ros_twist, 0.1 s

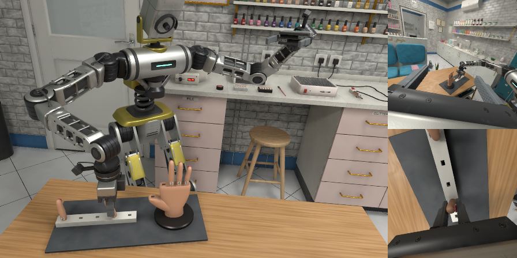R 462 -389 52, 0 0 -100, -88 47 0, 19. L 469 277 498, 23 -97 -7, -97 -23 -7, 110. Base. Camera 1105 -602 651, -70 55 -45, 59 80 6

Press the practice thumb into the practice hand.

right_twist: {linear: {x: 0.018, y: 0.031, z: 0.115}, angular: {x: 0.00, y: 0.00, z: 0.00}}
right_gripper: {position: 0.000}
left_twist: {linear: {x: 0.000, y: 0.000, z: 0.000}, angular: {x: 0.00, y: 0.00, z: 0.00}}
left_gripper: {position: 0.110}
cmd_vel: {linear: {x: 0.000, y: 0.000}, angular: {z: 0.00}}
